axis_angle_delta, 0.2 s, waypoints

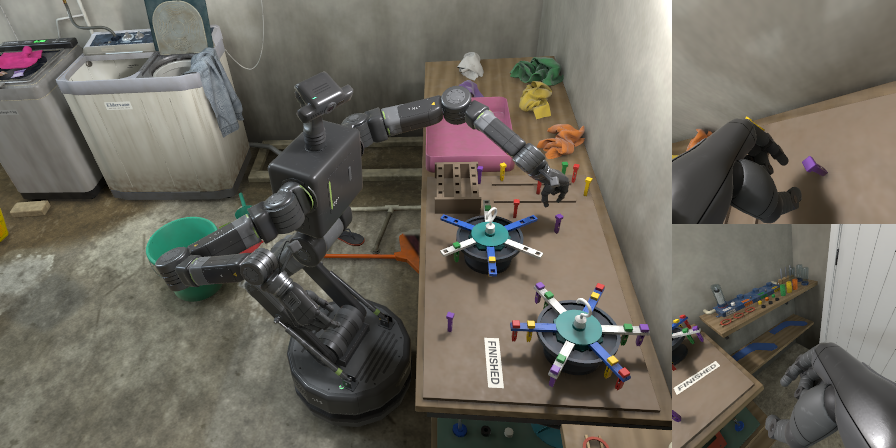R 302 -437 270, 44 48 -76, 75 -66 1, 23, tips 14 20 124, 15 74 125, 7 43 74, -10 41 66, -21 40 60. L 647 340 149, 0 0 -100, -63 -78 0, 17, tips 15 -24 124, 15 -70 126, 7 -43 74, -10 -40 66, -21 -39 59. Base. Camera 862 -1132 1352, -44 61 -66, 86 50 -12

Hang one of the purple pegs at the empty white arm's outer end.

right position: 0.0 0.0 0.0; rotation: 0.79 -0.33 0.52 0.1; gripper: 2.4; thumb: 0.0 0.0 0.0; index: 0.0 0.0 0.0; middle: 0.0 0.0 0.0; ring: 0.0 0.0 0.0; little: 0.0 0.0 0.0
left position: 2.5 1.0 -2.2; rotation: 0.04 -0.12 0.99 4.0; gripper: 1.7; thumb: 0.0 0.1 0.0; index: 0.0 0.1 0.0; middle: 0.0 0.0 0.0; ring: 0.0 0.0 0.0; little: 0.0 0.0 -0.1
base: 0.0 0.0 0.0
